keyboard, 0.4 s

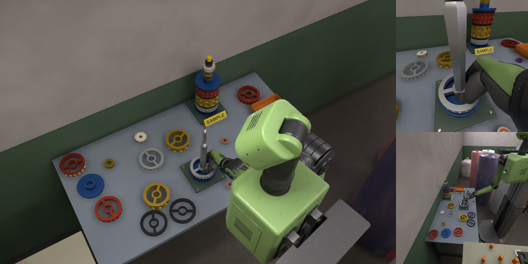R 52 1532 919, -55 83 0, 1 0 100, 19, tips 14 24 124, 14 70 125, 6 45 63, -10 43 56. Base. Camera 1590, 1 81 58, 100 -2 0

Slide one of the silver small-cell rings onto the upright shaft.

> f2 z3 thumb -3 -23 6 index -4 22 6
